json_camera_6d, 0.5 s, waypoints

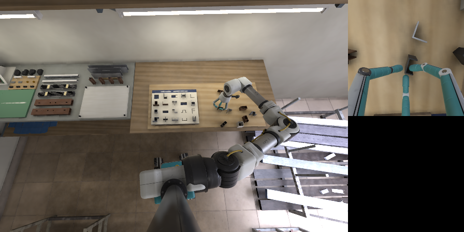R 355 -74 1193, 1 36 93, -52 80 -30, 17, tips 0 -15 200, 13 8 199, -13 7 200. Base. Camera 1975, -1 -36 -93
{"arm": {"position": [0.355, -0.074, 1.193], "rotation": [0.851, 0.488, -0.193, -0.525, 0.795, -0.304], "gripper": 0.017, "thumb": [0.000, -0.015, 0.200], "index": [0.013, 0.008, 0.199], "middle": [-0.013, 0.007, 0.200]}, "base": [0.000, 0.000, 0.000]}

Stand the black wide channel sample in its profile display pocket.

{"arm": {"position": [0.355, -0.073, 1.195], "rotation": [0.851, 0.489, -0.193, -0.525, 0.795, -0.303], "gripper": 0.007, "thumb": [0.000, -0.008, 0.200], "index": [0.009, 0.006, 0.199], "middle": [-0.008, 0.005, 0.200]}, "base": [0.000, 0.000, 0.000]}
